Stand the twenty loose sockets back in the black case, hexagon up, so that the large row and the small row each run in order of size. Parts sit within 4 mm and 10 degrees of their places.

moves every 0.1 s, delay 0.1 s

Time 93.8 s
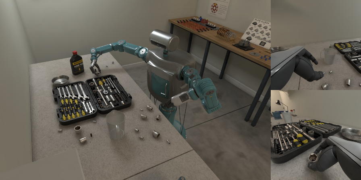C535 R414727646553577464444500417018t515523625i515569626m507544574e468678695 L547663455465579550581500558017t515476624i515430626m507457574e615681477

Rt502520494i504476492
Rm500500497
Rt502522494i503477493m500500497
R500500500t501519495i502481494m500500497
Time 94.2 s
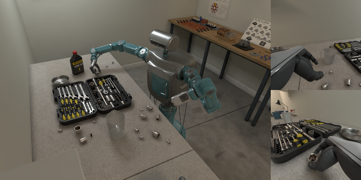C535 R414727646553577464444500417016t515524624i516566626m507544571e468678695 L547663455465579550581500558017t515476624i515430626m507457574e615681477

Rt501512497i501487496m500500497
Rt501510498i501489497m500500497
Rm500500497
Rm500500497
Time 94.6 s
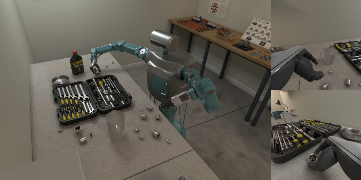C535 R414727646553577464444500417017t515523624i515566626m507544567e468678695 L547663455465579550581500558017t515476624i515430626m507457574e615681477

Rm500500497
hold
hold
Rm500501498
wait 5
R500496500
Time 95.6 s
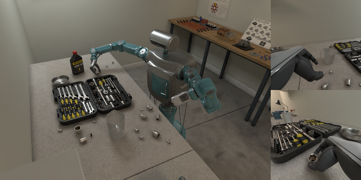C535 R414727646553577464444500417017t516523624i515566626m507545562e468678695 L547663455465579550581500558017t515476624i515430626m507457574e615681477

R500491500
R500485500
R500480499
R500471497t501512497i502488497
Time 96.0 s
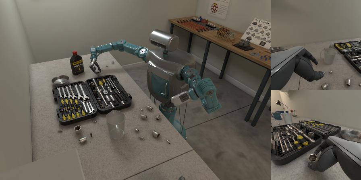C535 R414722646553577464444500417017t515523624i515566626m507545562e469677696 L547663455465579550581500558017t515476624i515430626m507457574e615681477

R500464494500499499500t500515497i502486496
R499463483500498499500t501517496i503484495
R499467471499497500500t501519495i503482494
R499476459499495500500t502520495i503480494
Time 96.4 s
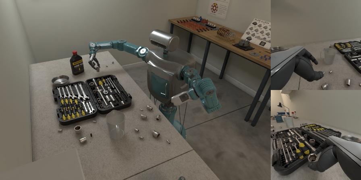C535 R414707639554576465446500416017t515523624i515565626m507545562e467677694 L547663455465579550581500558017t515476624i515430626m507457574e615681477

R499485453500495500500t502523494i503478493e481508479
R499492450500495500500e480506476
R499494450500494500500
R499496450499494500500t502522494
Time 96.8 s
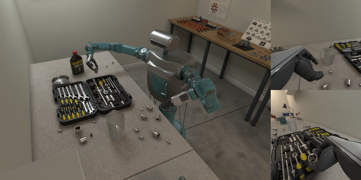C535 R413703619557576470453500412016t515524624i515565626m507545562e459680684 L547663455465579550581500558017t515476624i515430626m507457574e615681477

R499499449499495500500
R499501449500495500500
R499503450500495500500
R499507451500495500500
